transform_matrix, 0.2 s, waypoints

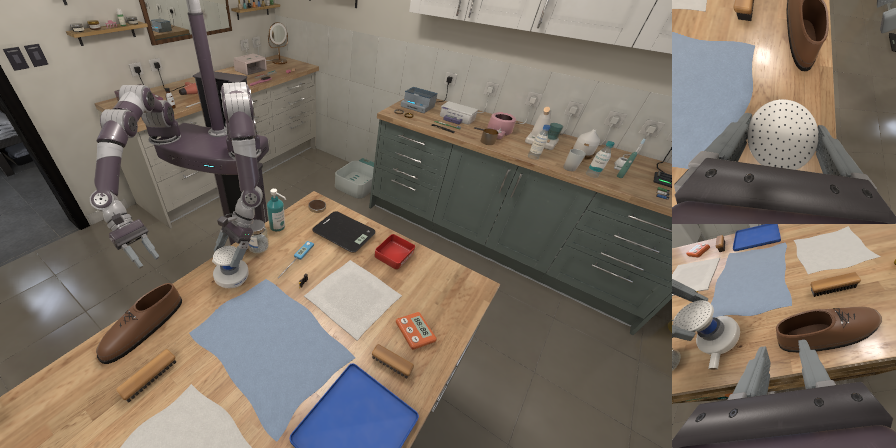R 615 123 150, 31 70 -64, 92 -40 1, 42. L 493 324 113, 51 -27 -81, -46 -89 1, 86. Base. Camera 1187 881 960, -74 -19 -65, -28 96 3
right matrix: 0.248 0.919 0.308 0.615 0.594 -0.395 0.700 0.123 0.765 0.010 -0.644 0.150; gripper: 0.042
left matrix: 0.722 -0.464 0.512 0.493 -0.375 -0.886 -0.274 0.324 0.581 0.006 -0.814 0.113; gripper: 0.086
base: 0.000 0.000 0.000

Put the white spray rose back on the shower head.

right matrix: 0.246 0.918 0.312 0.615 0.593 -0.397 0.701 0.123 0.767 0.013 -0.642 0.150
left matrix: 0.714 -0.465 0.523 0.493 -0.373 -0.885 -0.277 0.324 0.592 0.002 -0.806 0.114; gripper: 0.094
base: 0.001 0.000 0.000
